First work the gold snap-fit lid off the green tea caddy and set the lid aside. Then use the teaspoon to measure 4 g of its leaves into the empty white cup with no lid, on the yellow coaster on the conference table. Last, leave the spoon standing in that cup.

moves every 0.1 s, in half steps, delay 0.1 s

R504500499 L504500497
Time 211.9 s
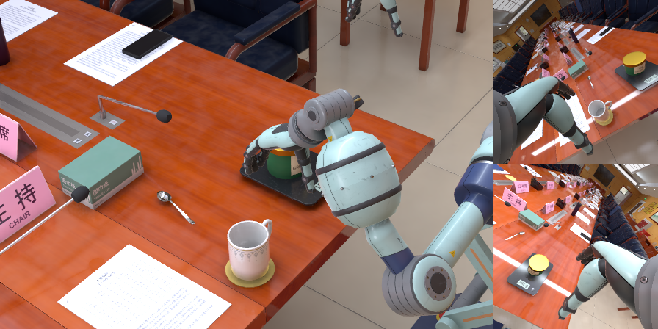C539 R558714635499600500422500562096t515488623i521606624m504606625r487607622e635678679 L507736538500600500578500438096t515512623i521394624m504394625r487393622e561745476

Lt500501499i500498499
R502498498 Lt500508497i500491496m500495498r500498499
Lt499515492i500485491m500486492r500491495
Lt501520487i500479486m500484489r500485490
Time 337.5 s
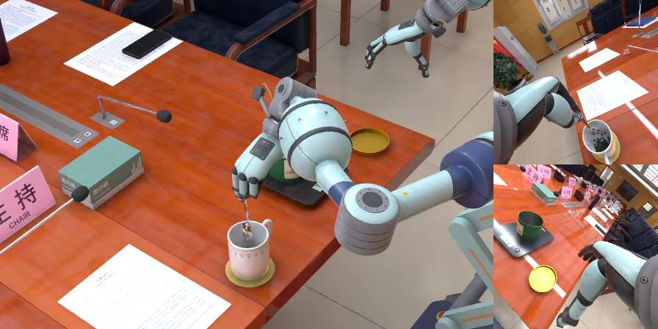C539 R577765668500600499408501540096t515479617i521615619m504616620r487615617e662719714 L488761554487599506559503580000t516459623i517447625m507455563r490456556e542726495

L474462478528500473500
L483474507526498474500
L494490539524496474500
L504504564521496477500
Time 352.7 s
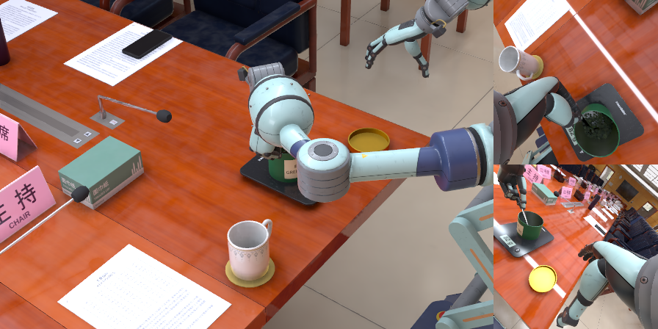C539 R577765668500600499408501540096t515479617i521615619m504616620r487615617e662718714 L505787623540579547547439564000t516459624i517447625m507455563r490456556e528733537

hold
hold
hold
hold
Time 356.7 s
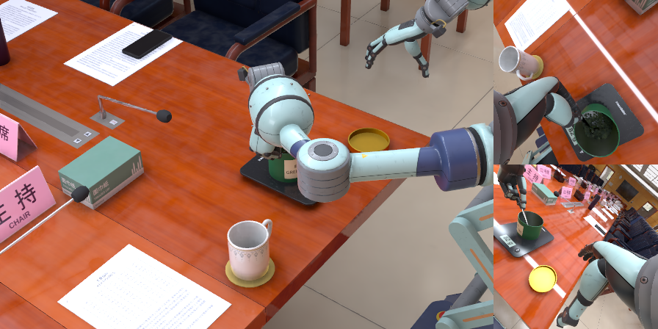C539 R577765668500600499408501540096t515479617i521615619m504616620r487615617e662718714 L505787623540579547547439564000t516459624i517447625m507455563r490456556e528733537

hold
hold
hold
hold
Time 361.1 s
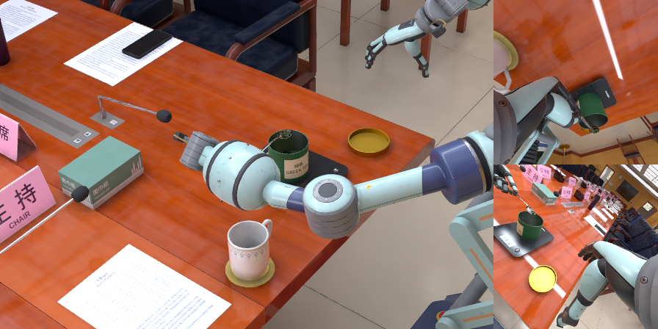C539 R577765668500600499408501540096t515479617i521615619m504616620r487615617e662718714 L493783613561513578495402520000t516459623i517447625m507455563r490456556e531747527

hold
L504498499
hold
hold
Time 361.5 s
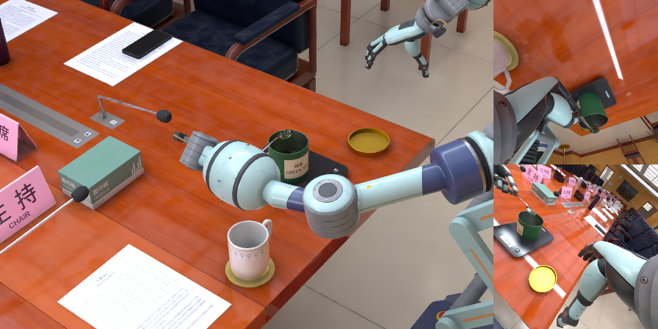C539 R577765668500600499408501540096t515479617i521615619m504616620r487615617e662718714 L493783613561513578495402520000t516459623i517447625m507455563r490456556e531747527

L501498478500498500500
L496496446500494500500e502494488
L492496420500490500500
L490496408500490500500
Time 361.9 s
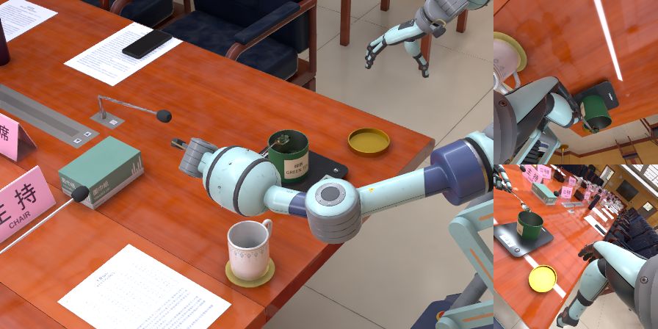C539 R577765668501600499408501540096t515479617i521615619m504616620r487615617e662718714 L491783605558513580495402520000t516459623i517447625m507455563r490456556e531746522

L489498407500490500500
L488498409500488500500
L488496411500490500500
L490498408500490500500
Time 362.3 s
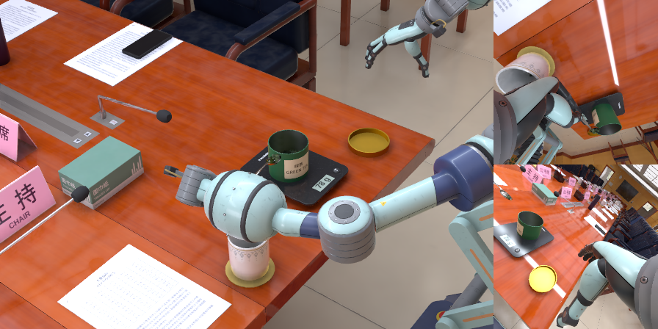C539 R577765668500600499408501540096t515479617i521615619m504616620r487615617e662718714 L487783585551514585493402520000t516459623i517447625m507455563r490456556e536744508

L490496408500490500500
L490496408500490502500
L490498410500488502500
L492498410498488500500
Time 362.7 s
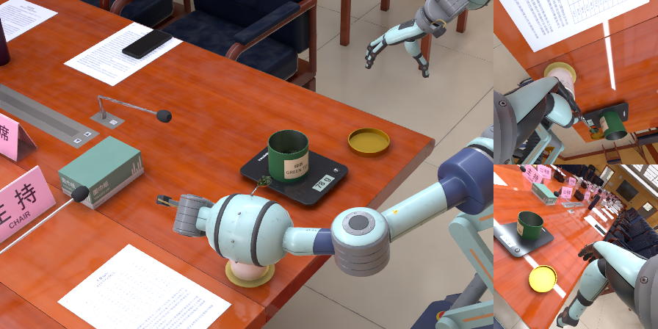C539 R577765668500600499408501540096t515479617i521615619m504616620r487615617e662718714 L484783568545514588492402519000t516459623i517447625m507455563r490456556e541742498

L492496410500490500500
L490498410500490500500
L490498412500490500500
L492498412498490500500
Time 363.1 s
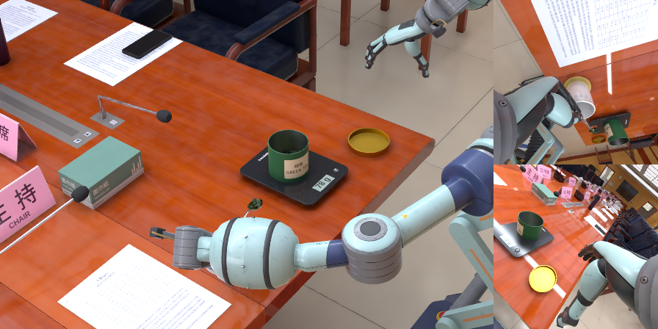C539 R577765668500600499408501540096t515479617i521615619m504616620r487615617e662718714 L481782546536515592490402519000t516459623i517447625m507455563r490456556e545740492

L493492428493492505500
L495482452483498511500
L497472478476504514500
L498468500470506517500
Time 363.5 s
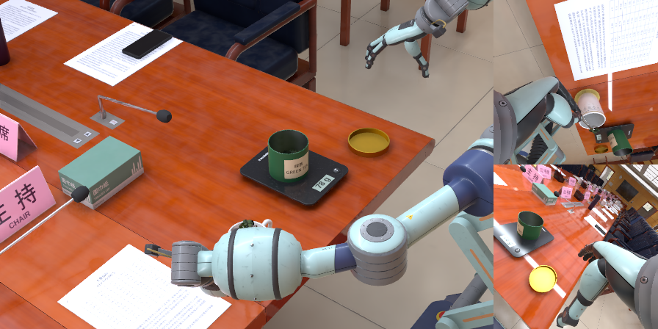C539 R577765668500600499408501540096t515479617i521615619m504616620r487615617e662718714 L478780532532524592495404527000t516459623i517447625m507455563r490456556e546737489

L500468514467508519500
L500468516467508519500
L503468518467508519500
L505470521467508519500
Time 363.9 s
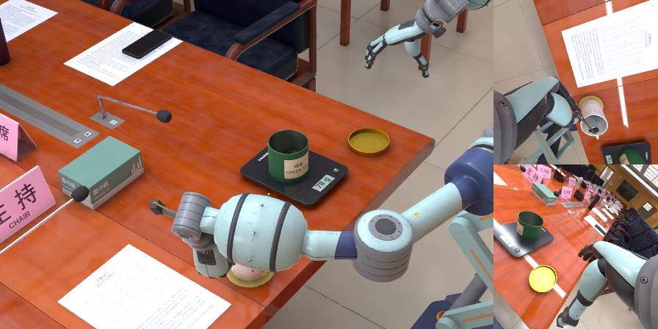C539 R577765668500600499408501540096t515479617i521615619m504616620r487615617e662718714 L477774535531551580510414550000t516459623i517447625m507455563r490456556e548734487

L508472525468510517500e479492523
L510474527468510517500
L510476527469508519500
L514478526469508521500
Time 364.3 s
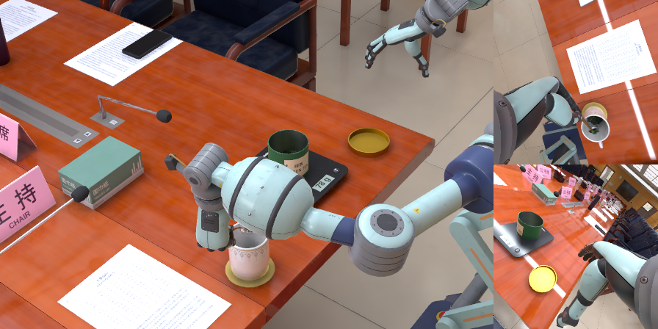C539 R577765668500600499408501540096t515479617i521615619m504616620r487615617e662718714 L478769540527573562526432569000t516459623i517447625m507455563r490456556e547731488

L516476526471510523500
L518478525471510525500
L518480527471508525500
L520482527471508525500
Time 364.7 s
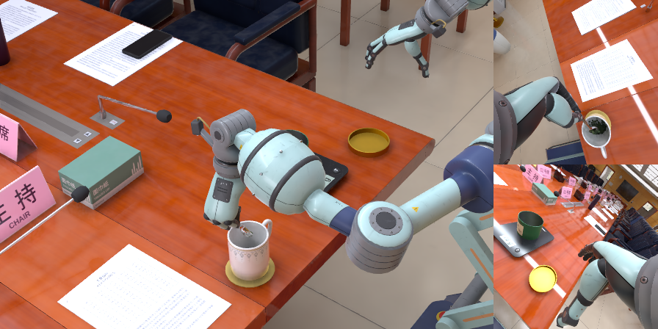C539 R577765668501600499408501540096t515479617i521615619m504616620r487615617e662718714 L481765545516589542541455579000t516459623i517447625m507455563r490456556e547730489

L522486527473510524500
L524490527473510524500
L525494529471508525500
L527496528471508525500
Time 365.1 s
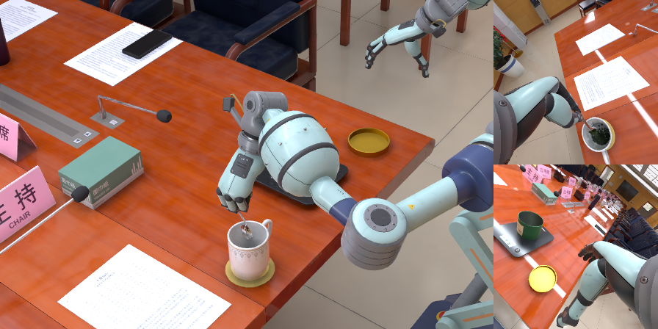C539 R577765668500600499408501540096t515479617i521615619m504616620r487615617e662718714 L485763550500598521553482583000t516459623i517447625m507455563r490456556e545730491

Re493508497 L524498527475508522500e475492536
L524502525477508520500e479474536
L519500517480506517500e481472531
L511500506e484482527
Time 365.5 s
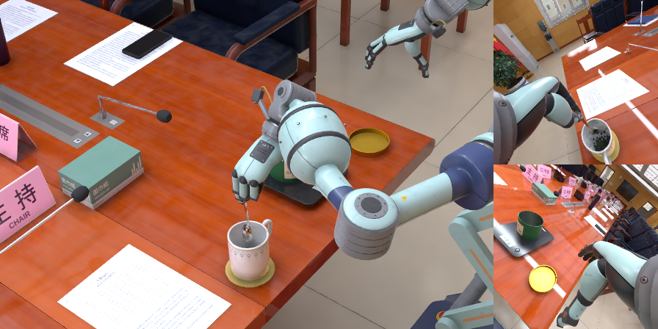C539 R577765668500600499408501540096t515479617i521615619m504616620r487615617e662718714 L489763556483599503559508580000t516459623i517447625m507455563r490456556e542728495

L501494494502500498500e492492513
L487478482514500486500
L476462473523500476500
L474458474528500471500
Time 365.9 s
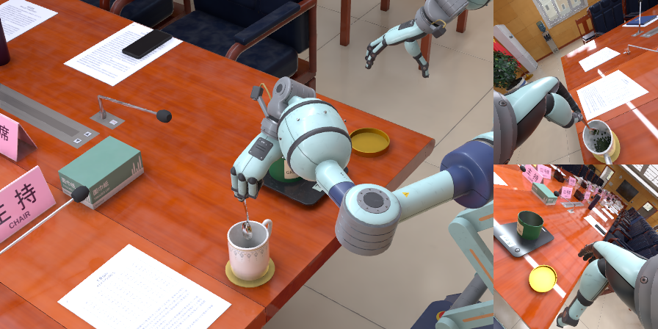C539 R577765668500600499408501540096t515479617i521615619m504616620r487615617e662718714 L487760554488599507559501580000t516459623i517447625m507455563r490456556e543726494

L478466487528500471500
L486480516526500474500
L495494547523500476500
L503504568519498477500
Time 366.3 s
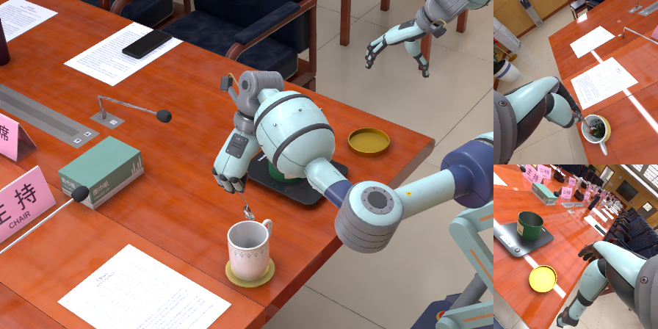C539 R577765668500600499408501540096t515479617i521615619m504616620r487615617e662718714 L484754555509596527556473578000t516459623i517447625m507455563r490456556e543724494

L508510580517498479500
L513512583515498481500
L517514584514496484500e465492576
L520512588512496486500
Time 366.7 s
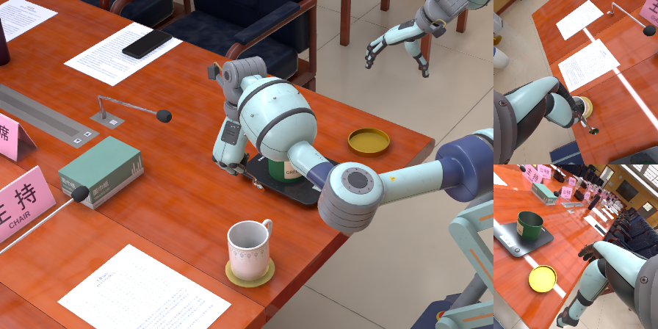C539 R577765668500600499408501540096t515479617i521615619m504616620r487615617e662718714 L486757574524589538549455575000t516459623i517447625m507455563r490456556e537723505

L522510592510498488500
L525508595507498493500
L527508595504496497500
L529506597502496498500
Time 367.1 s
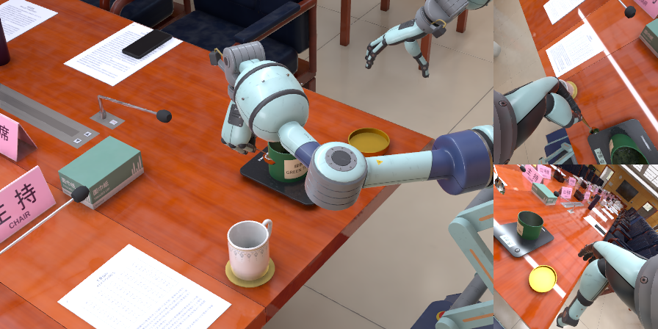C539 R577765668500600499408501540096t515479617i521615619m504616620r487615617e662718714 L491759595529585544544447573000t516459623i517447625m507455563r490456556e532722518

L533510596500496500500e483498598
L533518592498496502500e489500595
L528532577495496507500e492504590
L524552549489498510500
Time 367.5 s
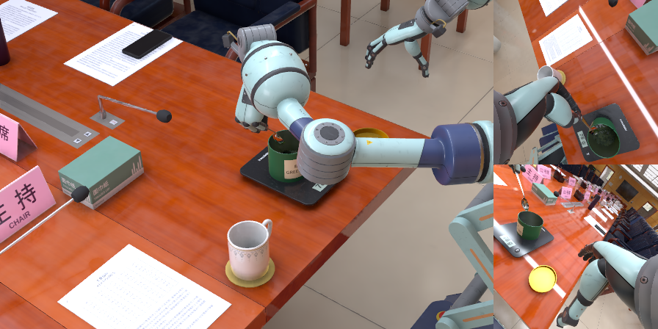C539 R577765668500600499408501540096t515479617i521615619m504616620r487615617e662718714 L497763616527586544542448575000t516459623i517447625m507455563r490456556e528721535

L518562525490500512500
L515560516489500510500
L512554510493500507500
L512546510
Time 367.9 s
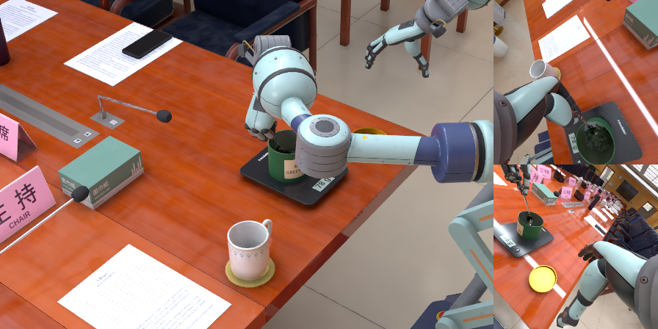C539 R577765668500600499408501540096t515479617i521615619m504616620r487615617e662718714 L500776622521591537545458579000t516459623i517447625m507455563r490456556e528725543

L511536506506500497500
L507528503513500490500
L504520499518500485500
L507514503516500487500
